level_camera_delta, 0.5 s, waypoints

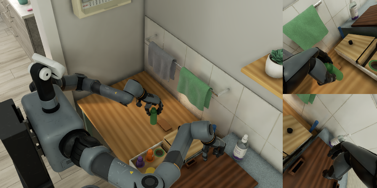R 313 1105 734, -4 97 -25, 84 17 52, 47, tips 17 15 124, 26 78 125, 6 79 124, -13 40 66. L 68 1170 1054, 4 100 -6, -95 2 -31, 31, tips 17 -22 123, 25 -68 124, 6 -70 125, -14 -42 57. Base. Camera 1354, 0 70 72, 100 0 0

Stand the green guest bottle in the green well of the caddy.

R500500500500500500501t500500500i500500500m500500500r500500499 L529515333500561500486t501485497i500506498m500508497r500500500 B500500500
